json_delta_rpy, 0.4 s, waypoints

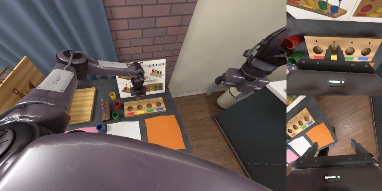R 438 -266 405, 0 0 -100, 0 -100 0, 110. L 508 154 99, 0 1 -100, 36 -93 -1, 15. Base. Camera 126 17 752, 53 14 -84, 25 -97 0

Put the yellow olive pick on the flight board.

{"right": {"position": {"x": -0.5, "y": -0.3, "z": 0.2}, "rotation": {"roll": 0.0, "pitch": -0.1, "yaw": 0.0}}, "left": {"position": {"x": -0.2, "y": 0.0, "z": 0.3}, "rotation": {"roll": 0.0, "pitch": -0.1, "yaw": 0.0}, "grip": 0.41}}
